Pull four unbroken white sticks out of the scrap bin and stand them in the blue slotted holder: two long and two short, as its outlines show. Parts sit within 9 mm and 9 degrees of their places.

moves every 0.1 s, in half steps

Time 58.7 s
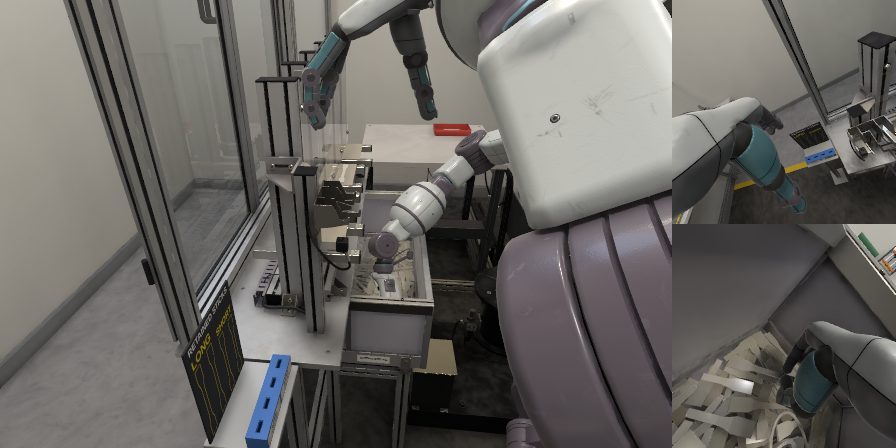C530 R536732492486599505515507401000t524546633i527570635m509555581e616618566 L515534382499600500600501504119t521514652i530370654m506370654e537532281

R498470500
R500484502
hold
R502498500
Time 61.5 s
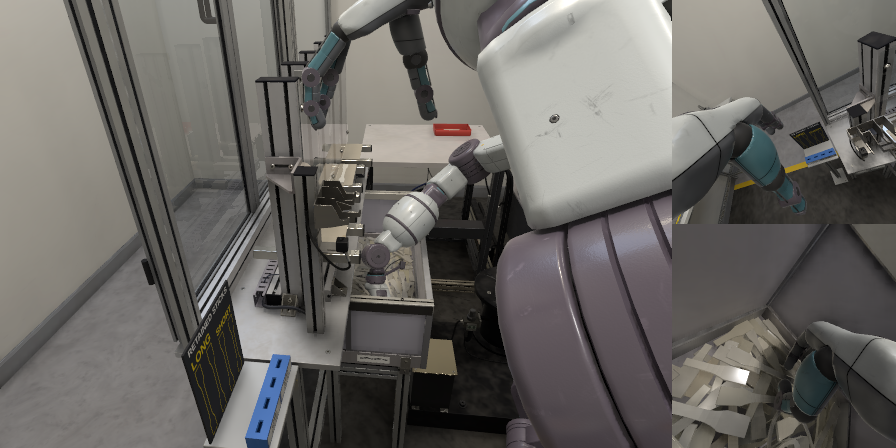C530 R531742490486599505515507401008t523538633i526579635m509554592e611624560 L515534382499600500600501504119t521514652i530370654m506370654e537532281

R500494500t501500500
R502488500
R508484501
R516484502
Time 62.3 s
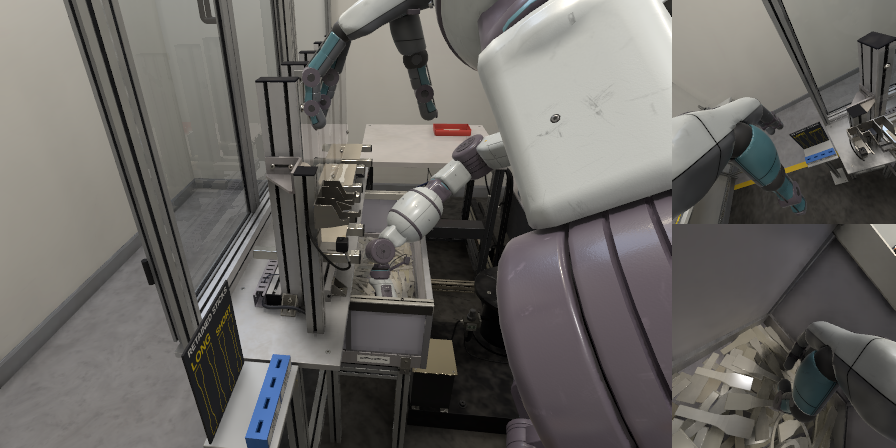C530 R534738491486599505515507401008t524538633i526579636m509554592e614622563 L515534383499600500600501504119t521514652i530370654m506370654e537532281

hold
hold
R500502500500496498500
R498504502498492498500
R498510502498486498500
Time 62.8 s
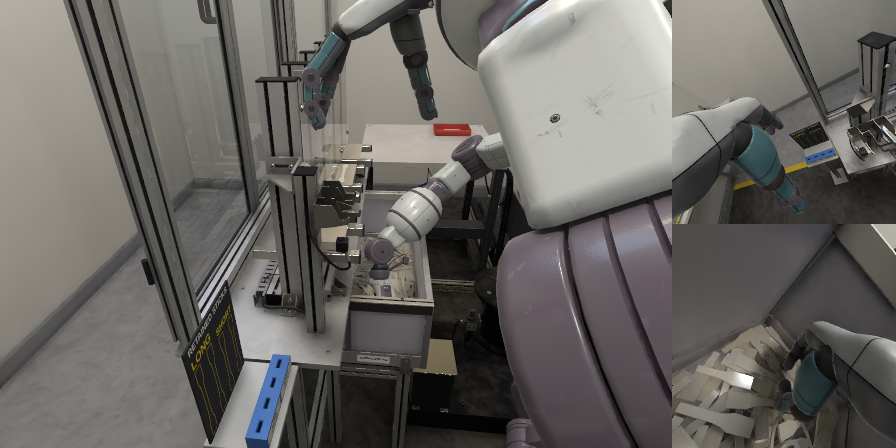C530 R534738491487599504517506402008t524538633i526579636m509554592e613622562 L515534382499600500600501504119t521514652i530370654m506370654e537532281

R498514502498484498500
R500518502499486496500
R498518502498492498500
R500514500e489504492
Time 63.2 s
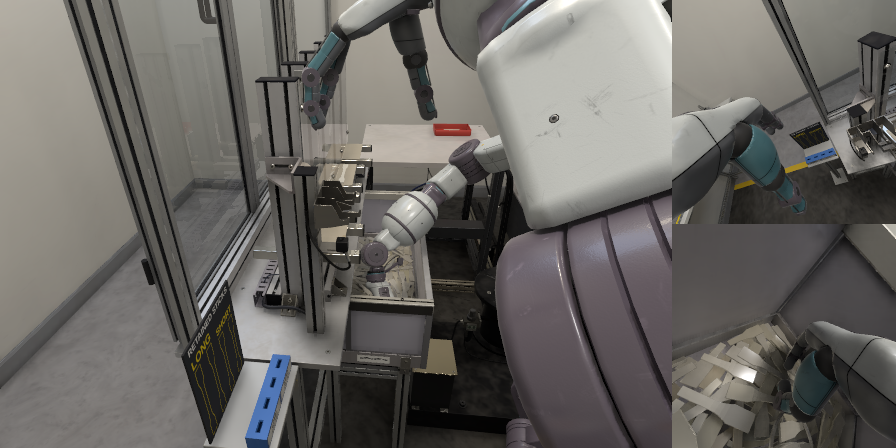C530 R534741492489599502526505404008t524538633i526579636m509554592e611625560 L514534382499600500600501504119t521514652i530370654m506370654e537532281

R500508500500498500500
hold
hold
R500504502
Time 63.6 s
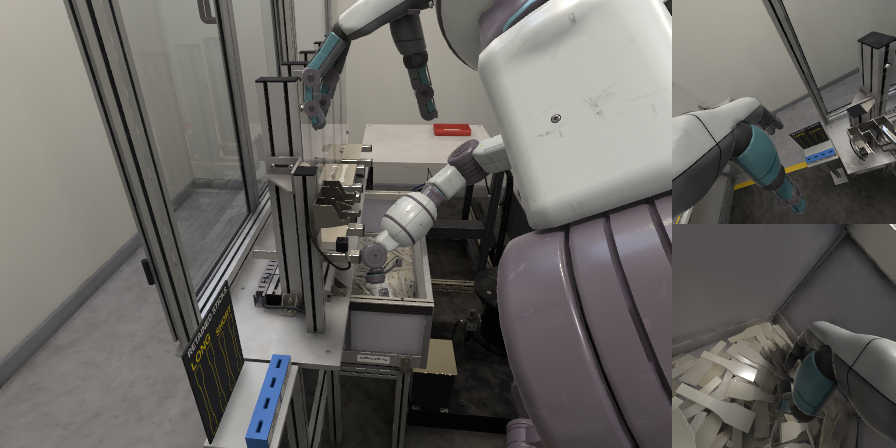C530 R534742491489599501527504404008t524538633i526578635m509554592e610624559 L515534382499600500600501504119t521514652i530370654m506370654e537532281

hold
hold
Rt500502500i500499501
Rt500505500i500496501
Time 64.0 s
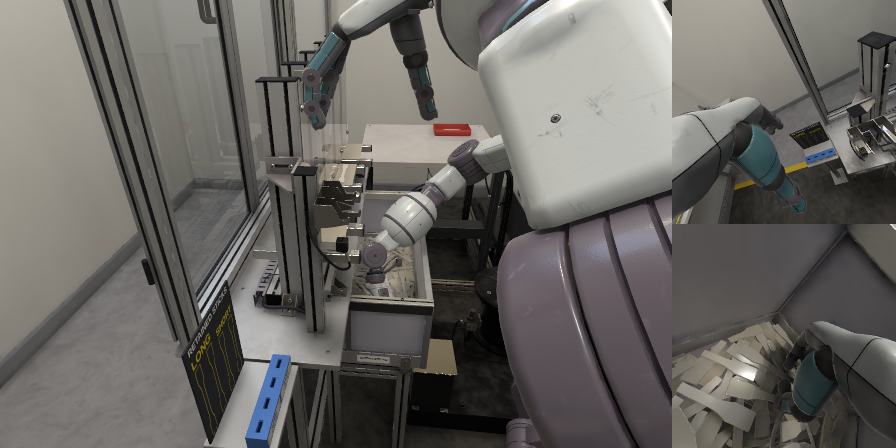C530 R533742492489599501527504404007t524538633i526578635m509554592e610624559 L515534382499600500600501504119t521514652i530370654m506370654e537532281

hold
Rt500504500i501495500
Rt500503500i501496500
Ri501496501
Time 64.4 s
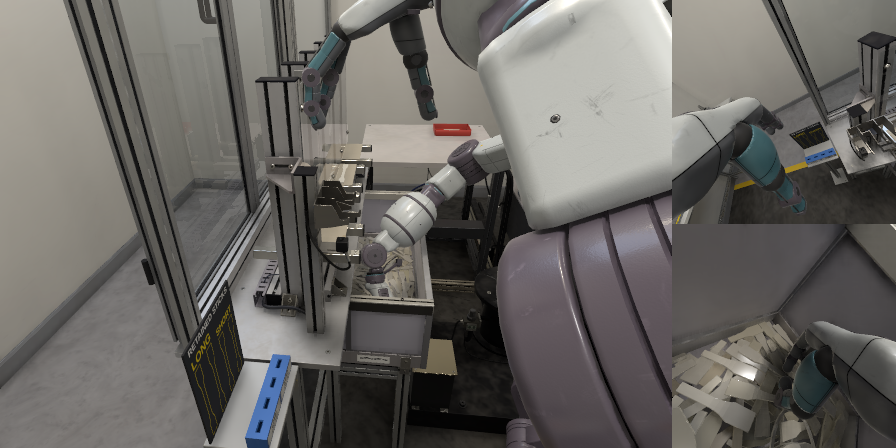C530 R533742492489599501527504404000t524543633i527572635m509554592e609624559 L515534382499600500600501504119t521514652i530370654m506370654e537532281

Rt500503500i500496501
Rt500504500i500496501
Rt500499500i499500500
Rt500502498i500499499m500500499
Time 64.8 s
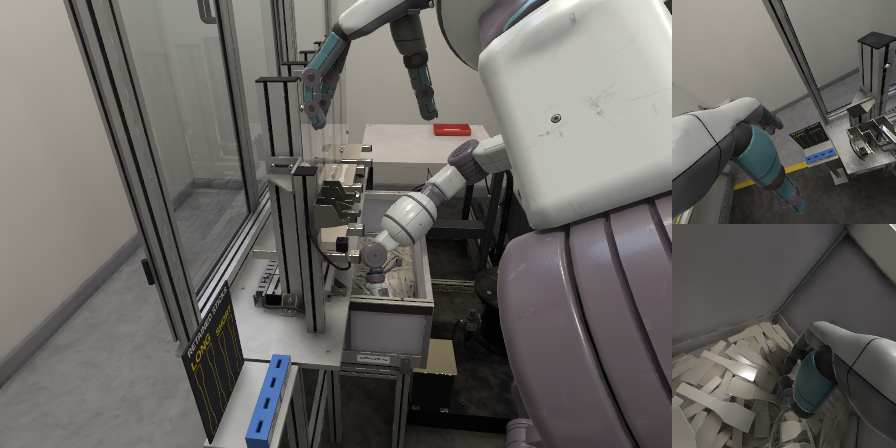C530 R533742492489599501527504404000t524545634i527569636m509554592e610624559 L515534382499600500600501504119t521514652i530370654m506370654e537532281

Ri500498498m500499496
R500502500t500503498
Rt500503499i500497499m500500496
Rm500500496
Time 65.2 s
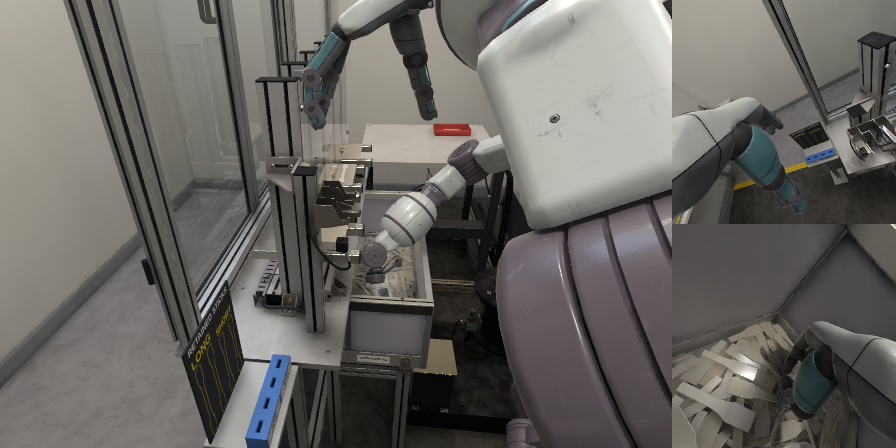C530 R533742492489599501527504404000t524545633i527569635m509554588e610624559 L515534382499600500600501504119t521514652i530370654m506370654e537532281

Rm500500496
hold
Rm500500496
R500500500
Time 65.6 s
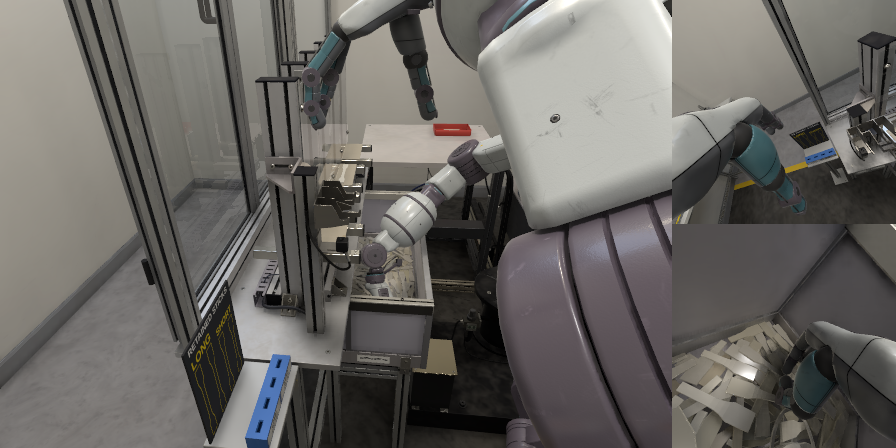C530 R533742492489599501527504404000t524545633i527568635m509554584e610624559 L515534382499600500600501504119t521514652i530370654m506370654e537532281

R500498500
R500488500m500501498
R502478500
R500464500
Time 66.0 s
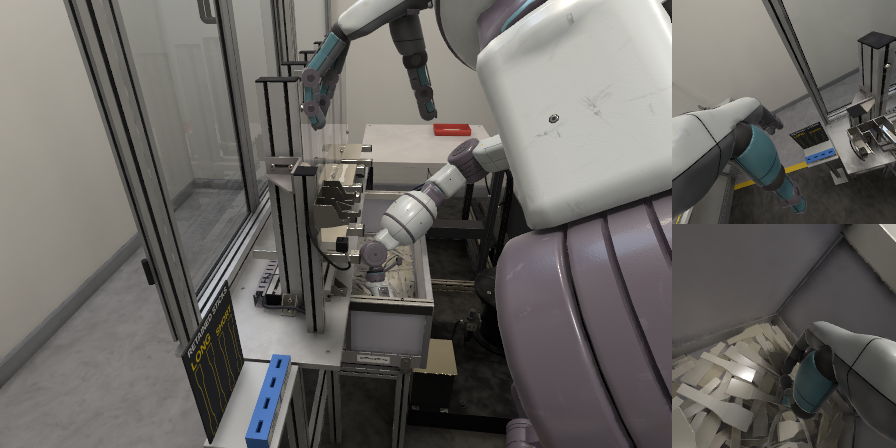C530 R533741492489599502527505404000t524545633i527569635m509555581e610623560 L514534383499600500600501504119t521514652i530370654m506370654e537532281

R500456500
R498450500
R500452500e502470516
R500464500
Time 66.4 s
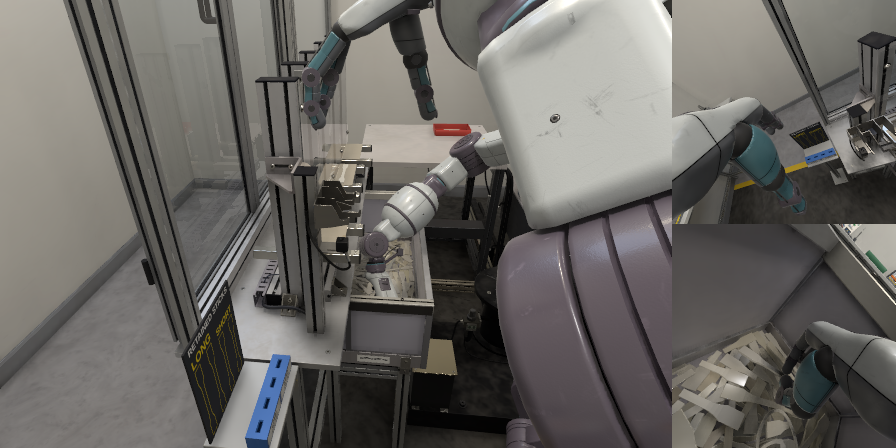C530 R534731492488599502527505404000t524545633i527569635m509555580e611618564 L515534382499600500600501504119t521514652i530370654m506370654e537532281

R500476500
R500490498
hold
R500500500i501496498
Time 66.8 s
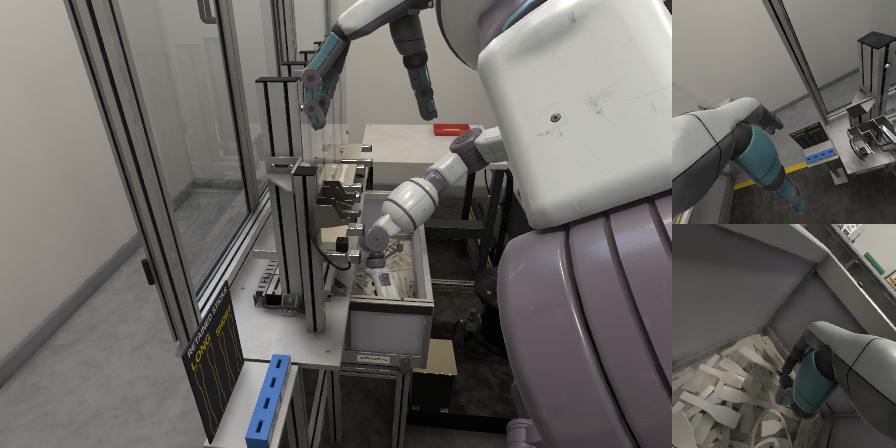C530 R533727492489599502527505404000t524545633i527569635m509555580e611616565 L515534382499600500600501504119t521514652i530370654m506370654e537532281

hold
hold
R504488499
R508472499
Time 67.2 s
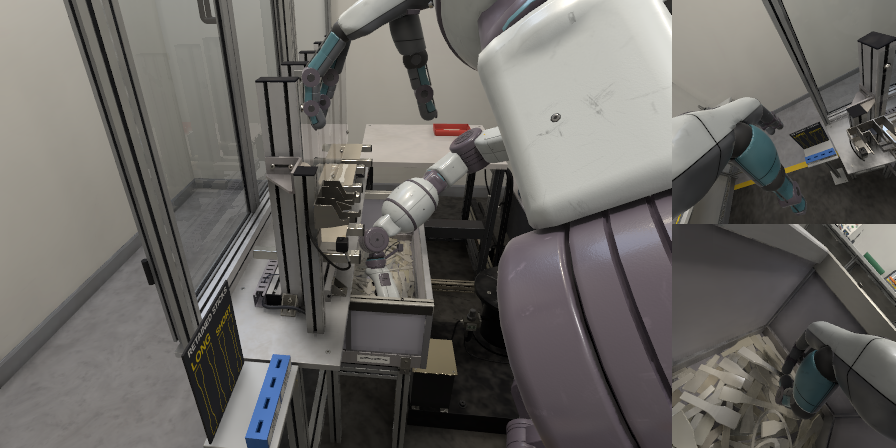C530 R534727492489599502527505404000t524545633i528568636m509555580e612616565 L514534382499600500600501504119t521514652i530370654m506370654e537532281

R512444500501498506500
R514418502502492512500e529452536
R512394502507486525500e536434544
R506380501511480534500e540428544
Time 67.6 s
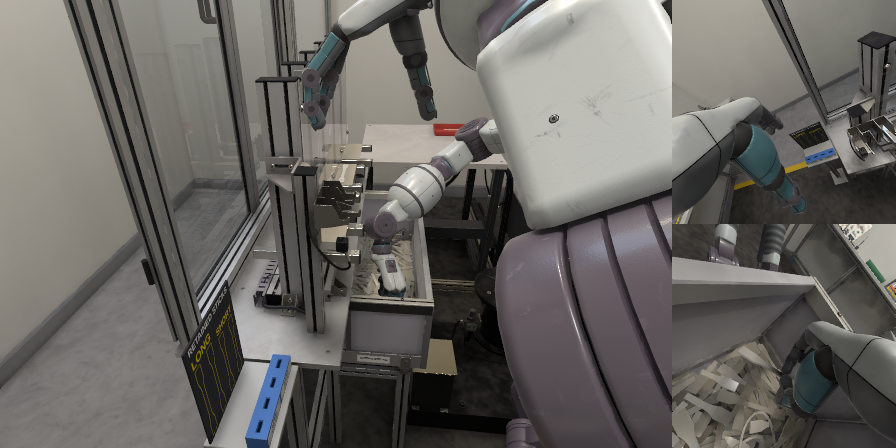C530 R536712492479598503531510405000t524545633i528568636m509555580e617607571 L514534383499600500600501504119t521514652i530370654m506370654e537532281

R503376492515474538500e537432538
R501378482517472539500e526440528
R499384464517474535500e508448517
R500390445516476531500e491458509
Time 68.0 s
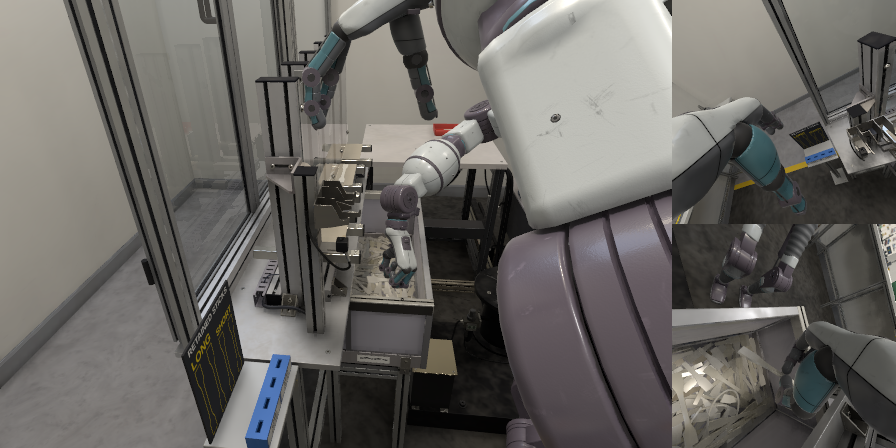C530 R535687489453588508542530415000t524545633i528568636m509555580e623595578 L515533383499600500600501504119t521514652i530370654m506370654e537532281

R499404423512480526500
R495420408511484524500
R491436396505488523500
R486448387499492520500
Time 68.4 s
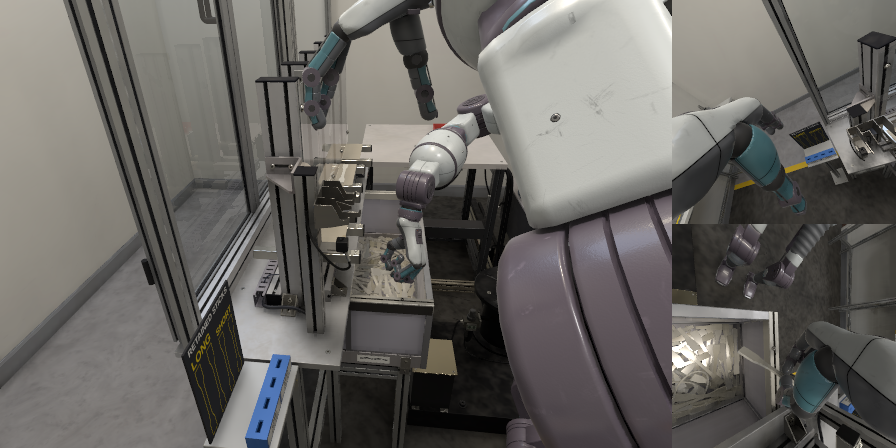C530 R533669471437578508545545423000t524545633i528568636m509555580e614592575 L515534382499600500600501504119t521514652i530370654m506370654e537532281

R480458382493498519500e423526459
R474466381491502519500
R470470383487504520500
R464474382483504520500
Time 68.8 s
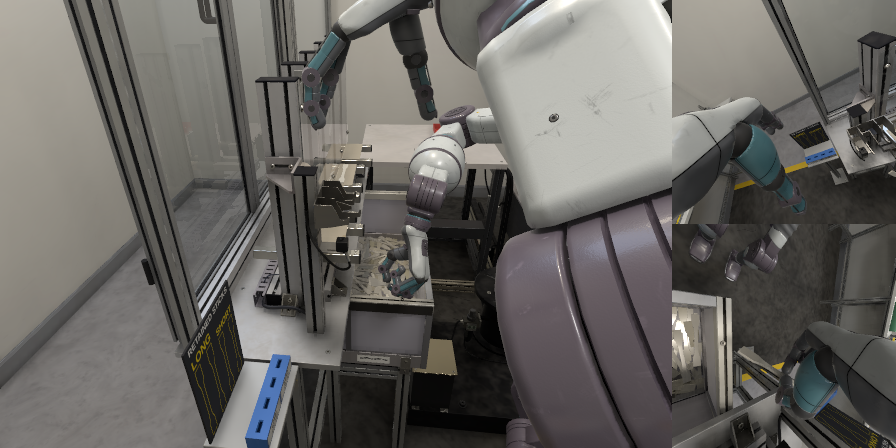C530 R528661447428569505539546420000t524545633i528568636m509555580e599599566 L514534382499600500600501504119t521514652i530370654m506370654e537532281

R460476381479506521500
R456478383477506523500
R454480384474506525500
R450478386474506525500
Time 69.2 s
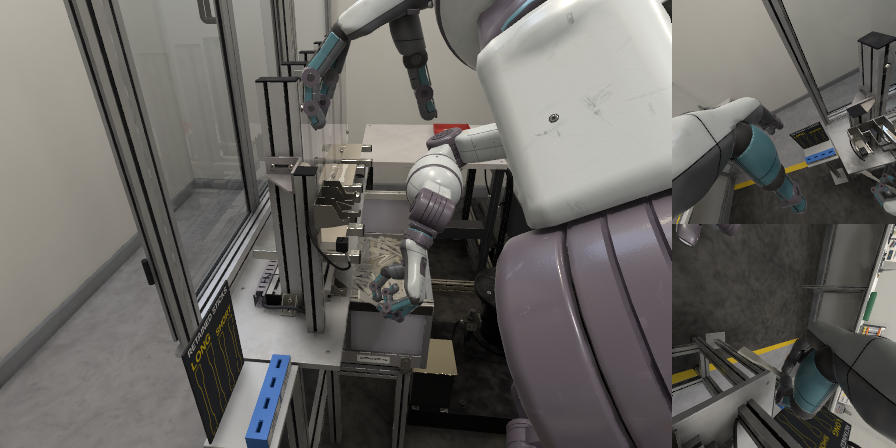C530 R519656423419558499529538412000t524545633i528568636m509555580e588614552 L515534383499600500600501504119t521514652i530370654m506370654e537532281

R447478387472506526500
R445478391472504526500
R440478395472502528500
R436476396473500531500
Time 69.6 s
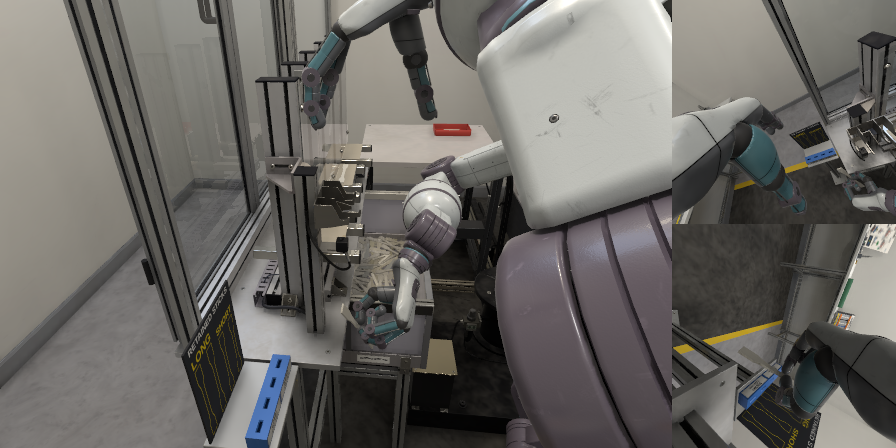C530 R507650401410543492520526405000t524545633i528568636m509555580e583631535 L515534382499600500600501504119t521514652i530370654m506370654e537532281

R432478397475498531500
R427480401477498531500
R418482406479496531500
R411486413482496530500
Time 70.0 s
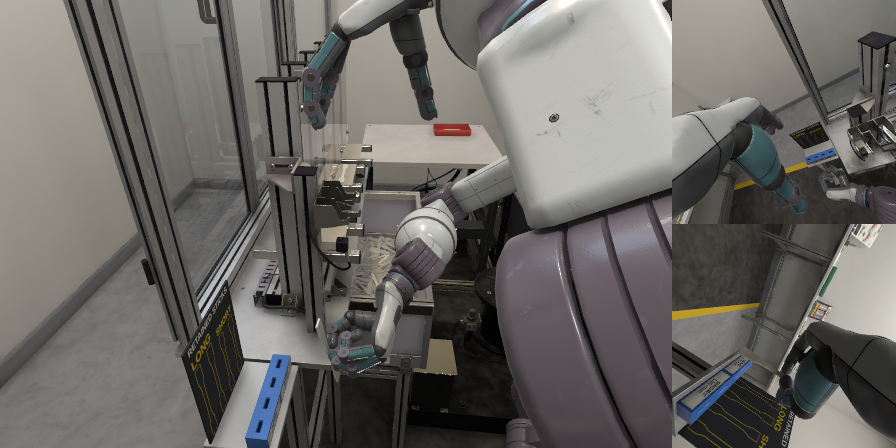C530 R494645383404525487517515403000t524545633i528568636m509555580e581644516 L515534383499600500600501504119t521514652i530370654m506370654e537532281

R402488423486496526500
R396494435491498521500
R396498451494498515500
R406504466497498510500
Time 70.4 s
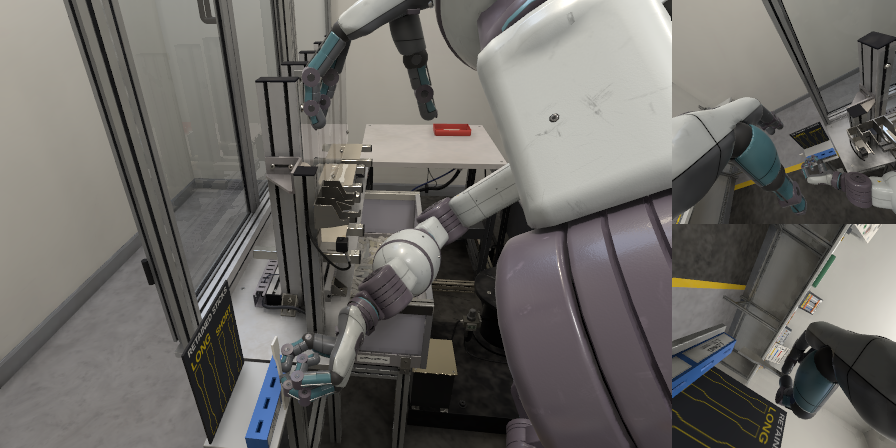C530 R471641366402507483517509402000t524545633i528568636m509555580e574646499 L515534382499600500600501504119t521514652i530370654m506370654e537532281

R430506482
R454506494
R478504501
hold
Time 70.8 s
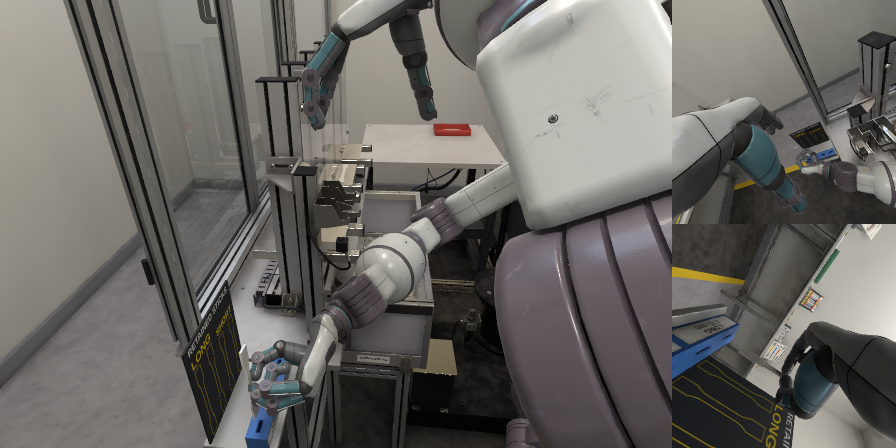C530 R461641364402505483517509402000t524545633i528568636m509555580e569643494 L514534382499600500600501504119t521514652i530370654m506370654e537532281

hold
R500502500
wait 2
R500504500
R500506500500498500500
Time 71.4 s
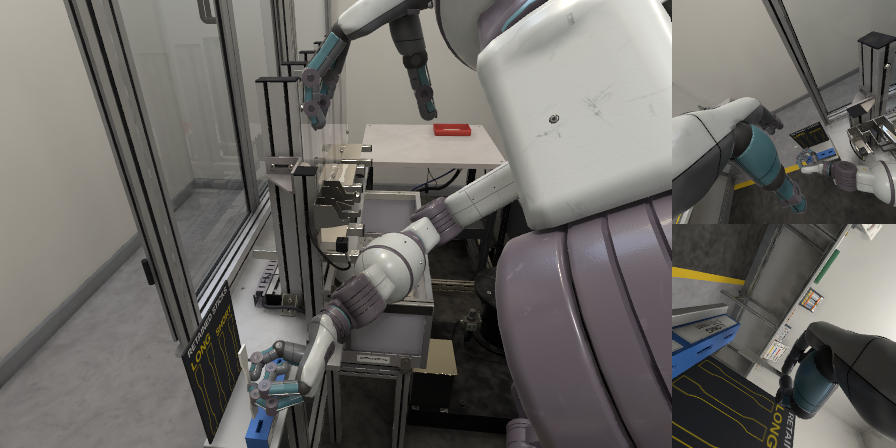C530 R461642364402505483518509402000t524545633i528568636m509555580e569643494 L515534382499600500600501504119t521514652i530370654m506370654e537532281

R502512498500494500500
R502518498500492500500
R502522498500492500500
R500522498500492500500
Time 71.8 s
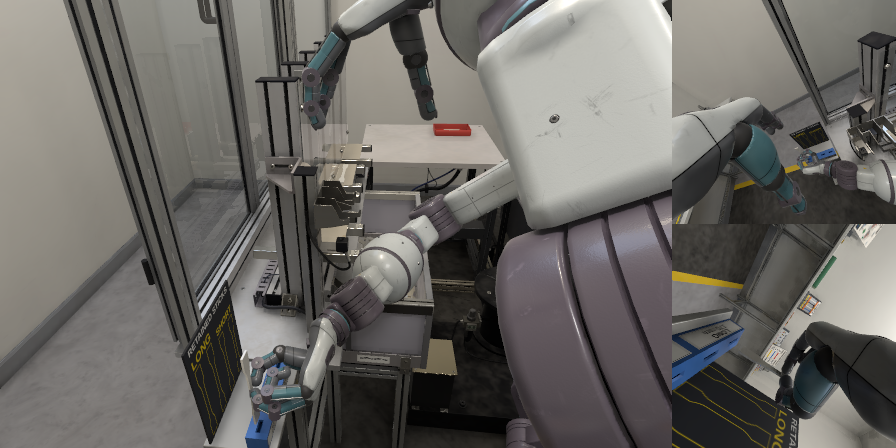C530 R461645363402505478522509403000t524545633i528568636m509555580e569642496 L515534383499600500600501504119t521514652i530370654m506370654e537532281

R500516498
R500510498500496500500
R502504498
hold
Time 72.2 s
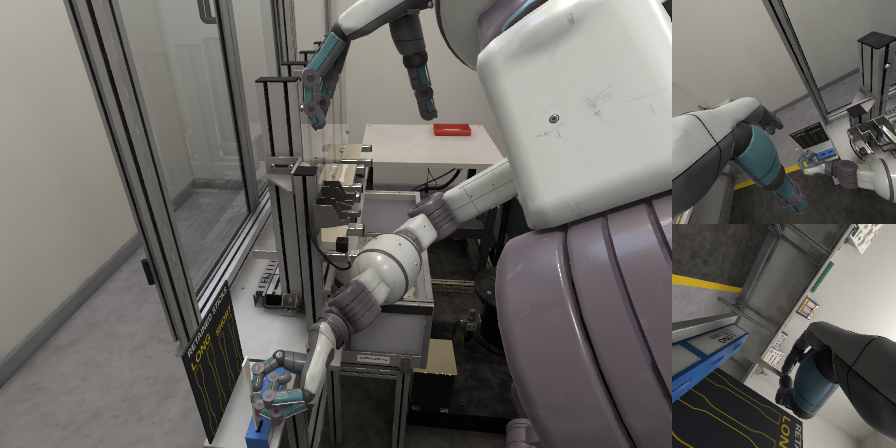C530 R462647362403505475525509404000t524545633i528568636m509555580e568640497 L515534382499600500600501504119t521514652i530370654m506370654e537532281

hold
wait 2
R500502500
R500504502500500498500
R502506502
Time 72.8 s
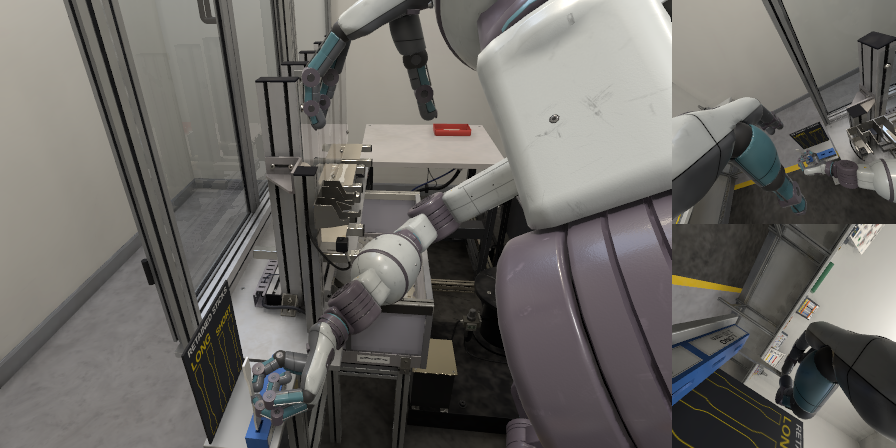C530 R462648363403505475525509404000t524545633i528568636m509555580e568640497 L515534382499600500600501504119t521514652i530370654m506370654e537532281

R502508502
R502510500500498500500
R500512500
R500514500
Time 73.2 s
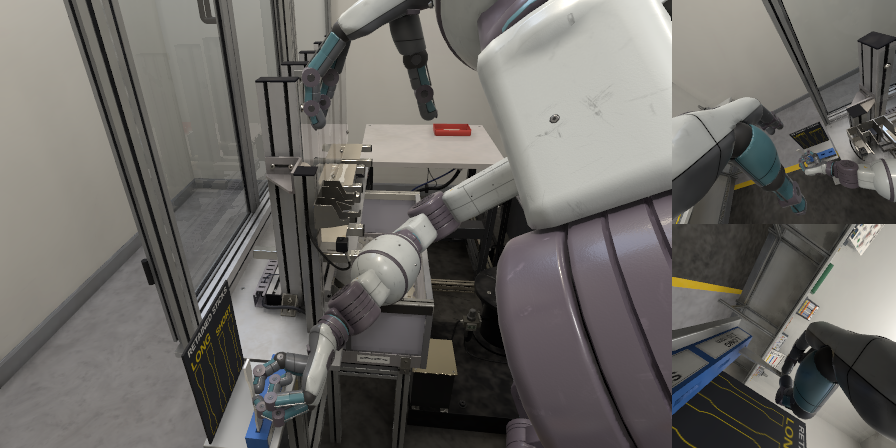C530 R462649363403505475526509404000t524545633i528568636m509555580e568640498 L515534382499600500600501504119t521514652i530370654m506370654e537532281

R500520498
R500520498
R500520500
R502520500
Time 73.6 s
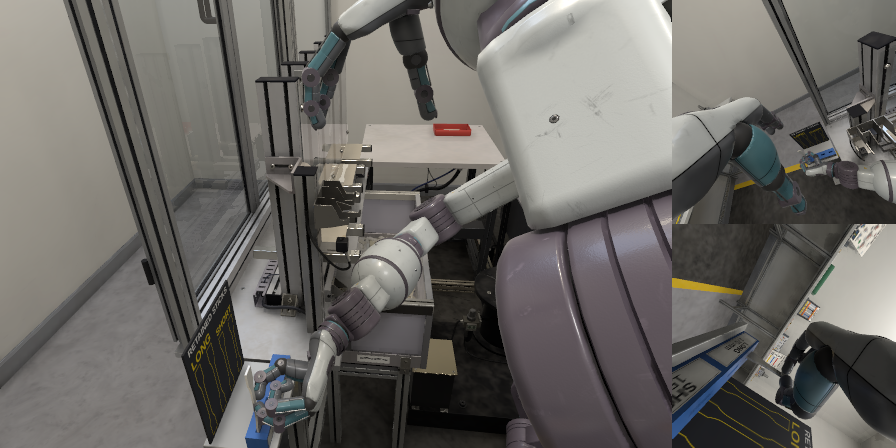C530 R462653363403505475526509404000t524545633i528568636m509555580e569642496 L515534382499600500600501504119t521514652i530370654m506370654e537532281

R500516500
R500510500
hold
hold
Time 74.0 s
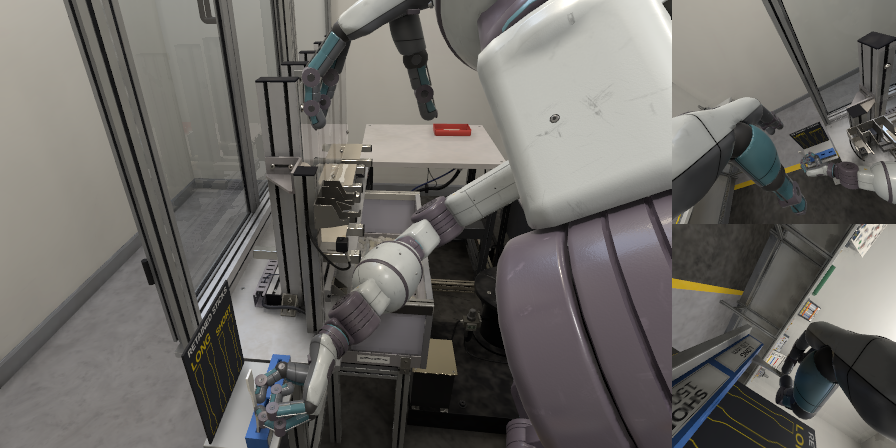C530 R462656363403505475526509404000t524545633i528568636m509555580e570644496 L515534383499600500600501504119t521514652i530370654m506370654e537532281

hold
Rt500501500i500498499
Rt501500500i500501500
Rt500499500
Ri500501500
Rt500498500i500501500
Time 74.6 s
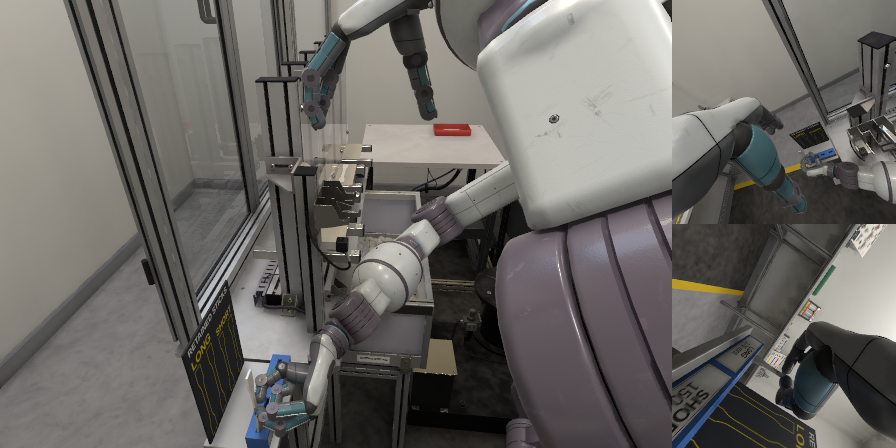C530 R462656363403506475526509404000t524545633i528569636m509555580e570644496 L515534382499600500600501504119t521514652i530370654m506370654e537532281

Rt500496500i499505500m500499505
Rt500493500i499509500m500500507
Rt500492500i499509499m500500508
Rt500495501i499506500m500500507
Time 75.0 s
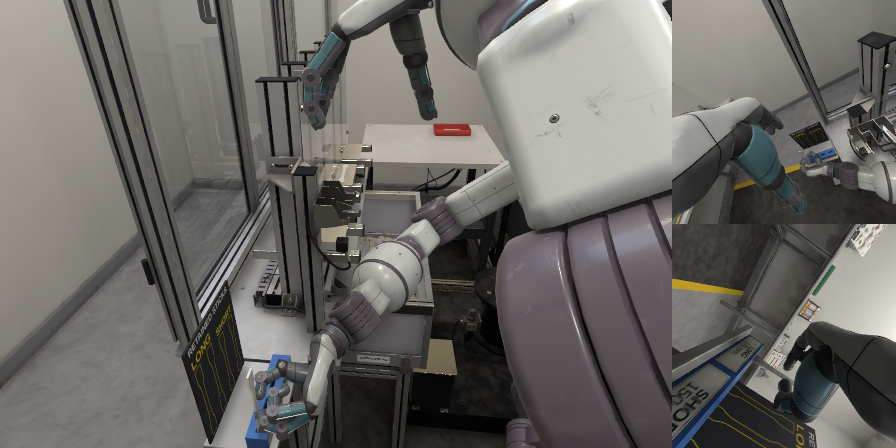C530 R462656363403506475526509404009t524537633i526578635m509554588e570644496 L515534382499600500600501504119t521514652i530370654m506370654e537532281

Rt500498500m500500505
hold
Rm500500502
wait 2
R514500504
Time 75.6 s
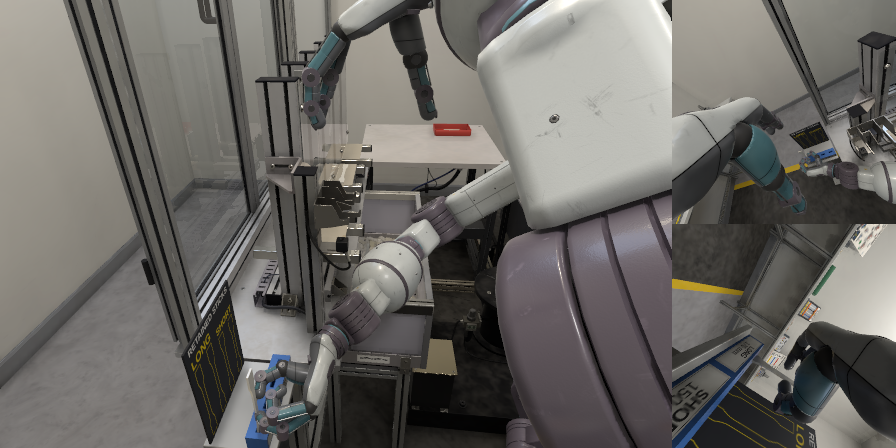C530 R462656363403506475526509404010t524536633i526580635m509554593e570644496 L515534382499600500600501504119t521514652i530370654m506370654e537532281

R531498510
R557498528500498500500
R578496547498494500500
R595498572496492499500
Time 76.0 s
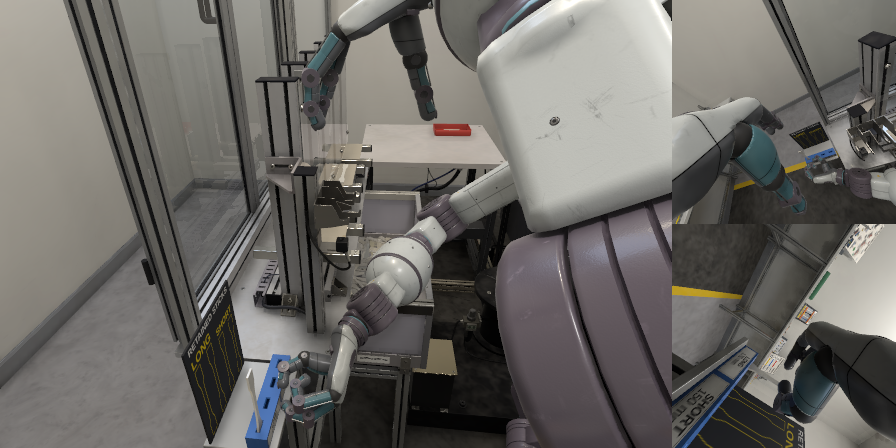C530 R475655369404506472528508404010t524536633i526580636m509554593e576646504 L514534382499600500600501504119t521514652i530370654m506370654e537532281

R598496591494488501500
R594498606494486501500
R586500617494484499500
R578504622494484497500
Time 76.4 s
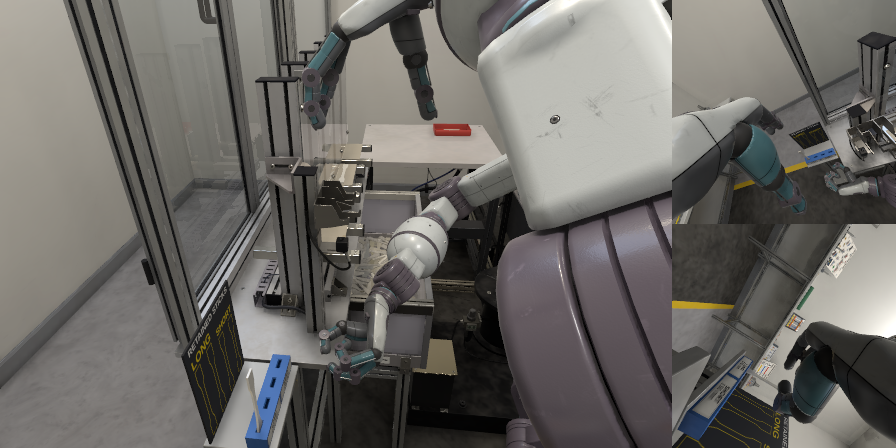C530 R494655390407505464537505407010t524536633i526580636m509554593e590643529 L515534383499600500600501504119t521514652i530370654m506370654e537532281

R571508627495486495500
R567512629495486493500
R562514632495486491500
R556514633495488491500
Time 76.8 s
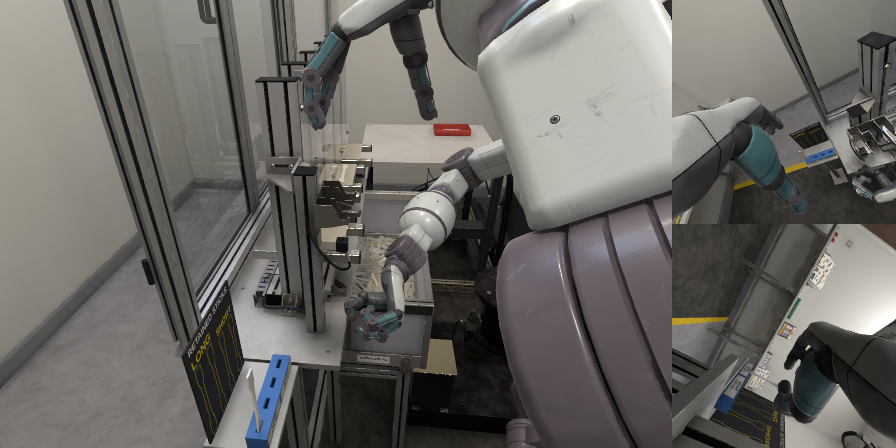C530 R508658416411508455545500411010t524536633i526580636m509554593e604629553 L515534383499600500600501504119t521514652i530370654m506370654e537532281

R550518634495490489500
R545524636498492488500
R541528635498492486500e559408571
R537534635498494484500e554412560
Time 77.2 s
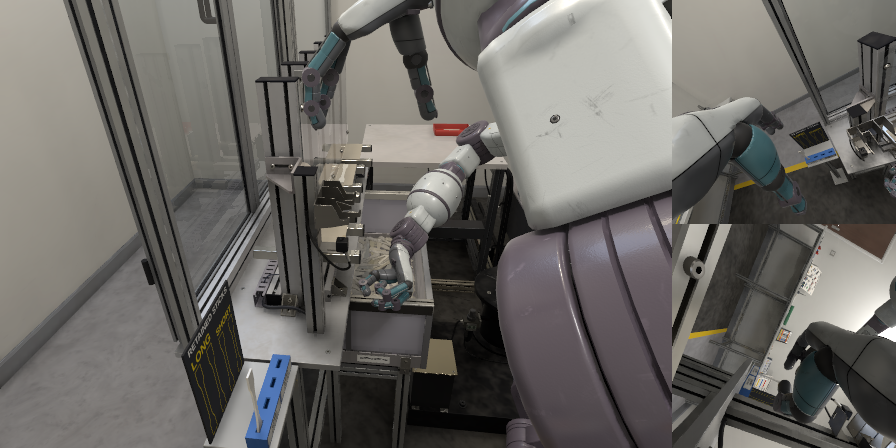C530 R518663442414515450549494413010t524536633i526580636m509554593e618612570 L515534383499600500600501504119t521514652i530370654m506370654e537532281

R531538636501498482500
R525544635503500480500
R522548632505502479500
R514558629507504477500e525442524
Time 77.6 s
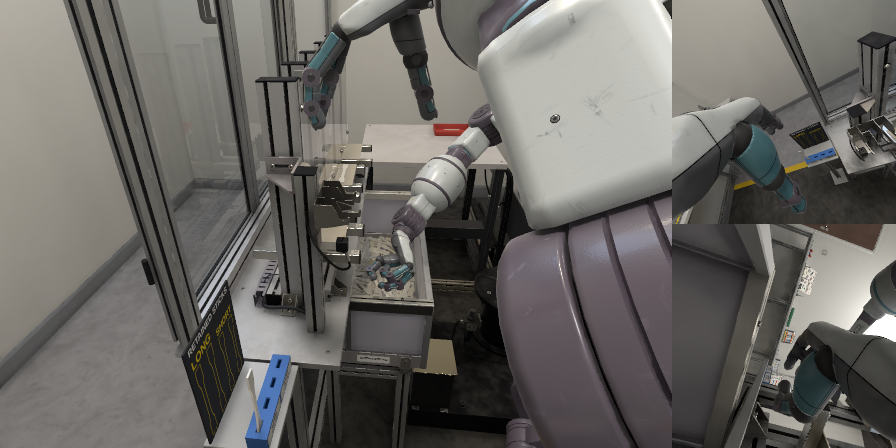C530 R524672469417528452547488413010t524536633i526580636m509554593e628599578 L515534383499600500600501504119t521514652i530370654m506370654e537532281

R508566626512506475500
R499572621514510472500
R492578616514514470500
R484582611514516470500
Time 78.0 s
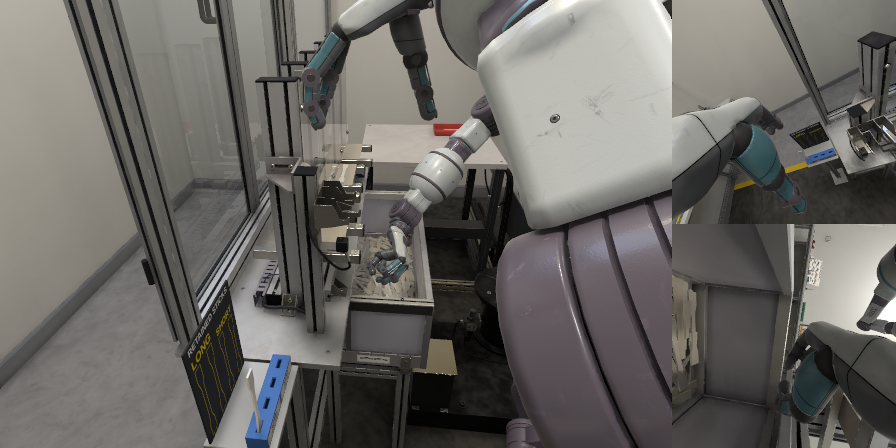C530 R524688493421547460538488409010t524536633i526580636m509554593e630591580 L515534382499600500600501504119t521514652i530370654m506370654e537532281

R481586606517520468500
R475588604519526466500e464482495
R473590601519532466500e459486492
R472588601517538466500
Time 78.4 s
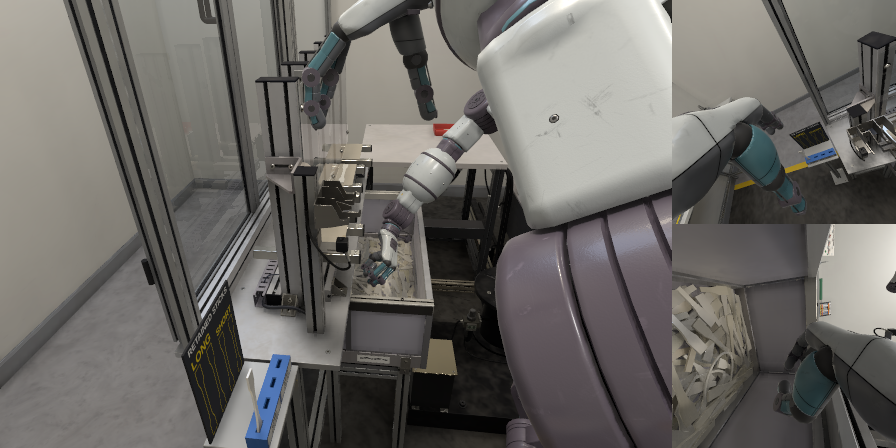C530 R519707514428567480519491402010t524536633i526580636m509554593e624588579 L515534382499600500600501504119t521514652i530370654m506370654e537532281

R472586601517544464500
R474580597515548466500
R479572594513554467500
R485564589508558469500
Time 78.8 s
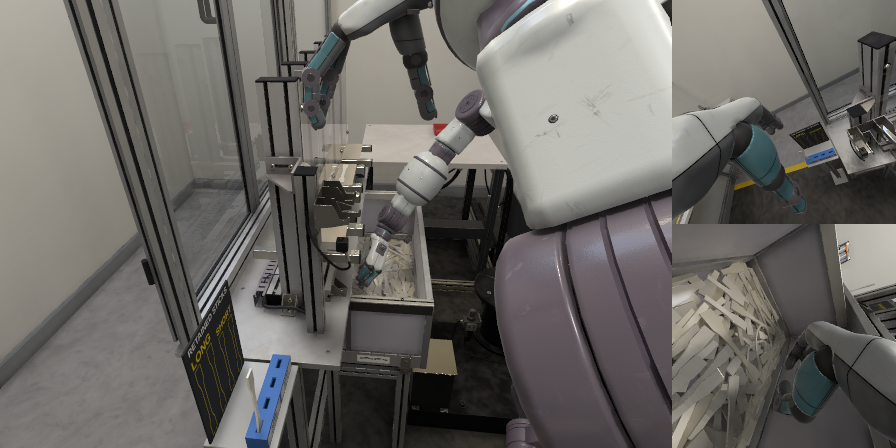C530 R516723535444583508483499401010t524536633i526580636m509554593e616589577 L514534383499600500600501504119t521514652i530370654m506370654e537532281

R488552583506560471500
R495542576504560474500
R502532571501560478500
R511524568499562480500
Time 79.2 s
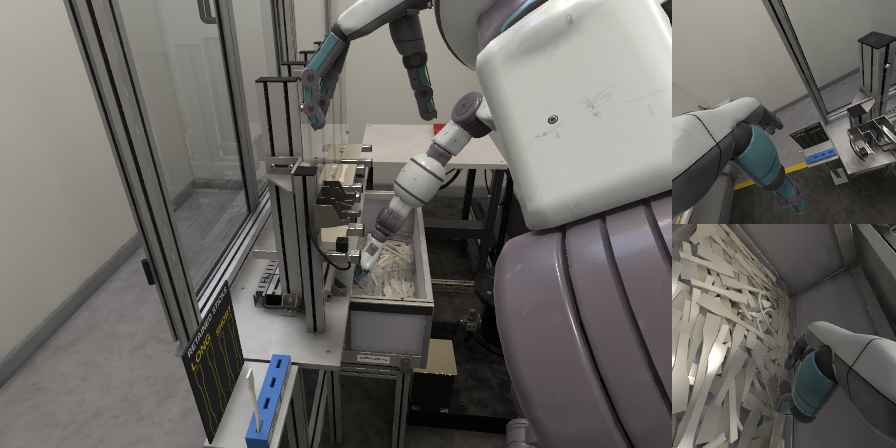C530 R516732551467591527445505416010t524536633i526580636m509554593e613590575 L514534382499600500600501504119t521514652i530370654m506370654e537532281

R513516562497564481500
R520512559494564483500
R524508556494562485500
R529502555494562487500
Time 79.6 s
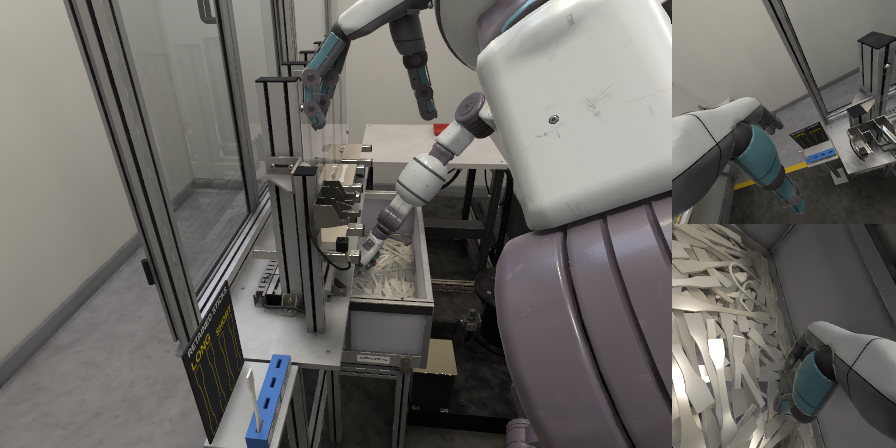C530 R522734564492594532416511447010t524536633i526580636m509554593e616591576 L514534382499600500600501504119t521514652i530370654m506370654e537532281

R529498553494564487500
R531494551492564489500
R533492549491564491500
R536490546493564491500
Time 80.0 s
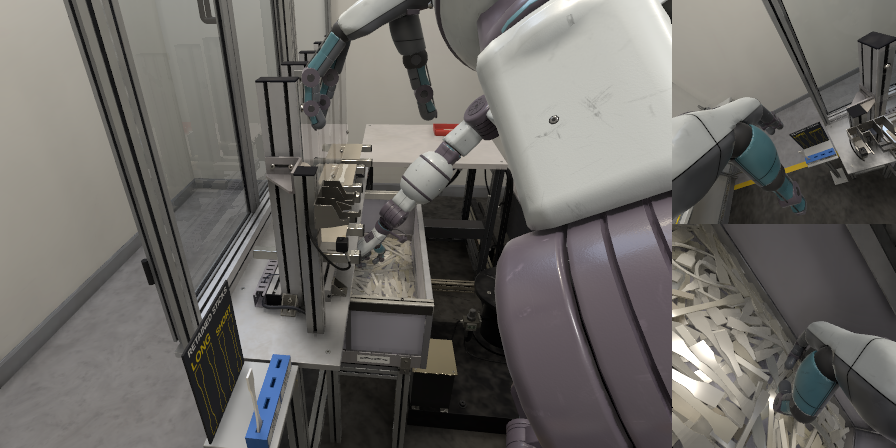C530 R529733573512596524402516488010t524536633i526580636m509554593e624593578 L514534382499600500600501504119t521514652i530370654m506370654e537532281

R534488545495564493500
R534484543495564495500
R537484542495562495500e535502507
R535480539496562497500e529498506
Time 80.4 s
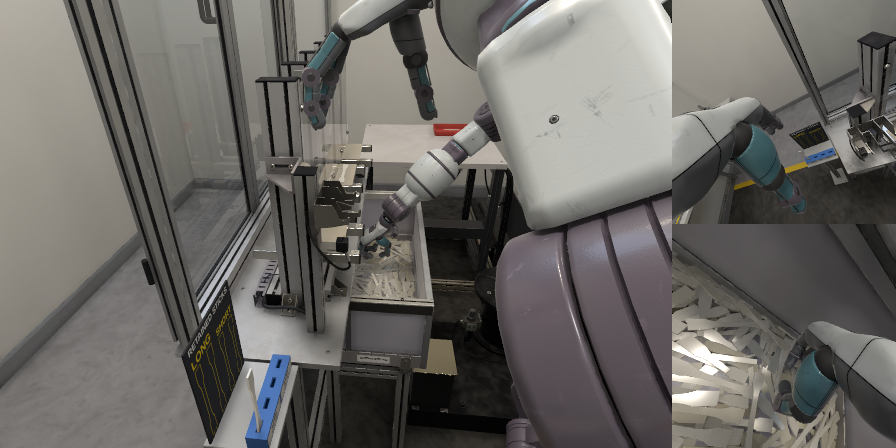C530 R537730581524596511407520531010t524536633i526580636m509554593e633595580 L515533383499600500600501504119t521514652i530370654m506370654e537532281

R535480537496564497500e525496506
R535480537498564500500e530500504
R535478535500564500500e526500504
R533476535502564502500e524500503
